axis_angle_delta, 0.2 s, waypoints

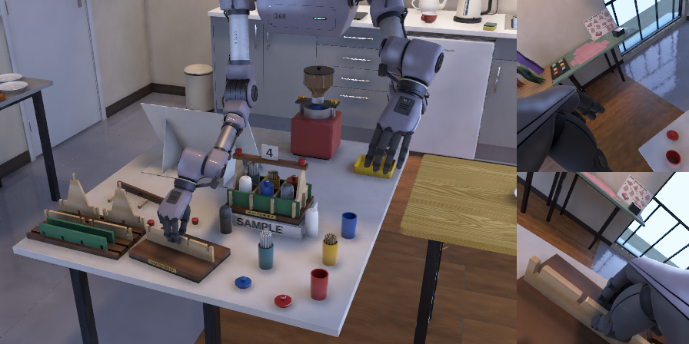R 518 -226 65, 4 0 -100, 99 -15 4, 5, tips 15 38 124, 21 58 126, 5 57 125, -12 43 56, -28 40 51. L 573 328 437, -9 -16 -98, -98 16 7, 96, tips 15 12 123, 26 -105 124, 5 -106 125, -16 -106 122, -40 -102 103. Base. Camera 1757 466 966, -84 -30 -44, -34 94 -1

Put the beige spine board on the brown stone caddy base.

right position: 0.0 0.0 -0.1; gripper: 1.2; thumb: 0.0 -0.4 0.0; index: 0.0 0.6 0.0; middle: 0.0 0.6 0.0; ring: 0.0 -0.1 0.0; little: 0.0 -0.1 0.1
left position: 0.0 0.0 -0.1; rotation: -0.55 -0.31 0.78 0.2
base: 0.0 0.0 0.0
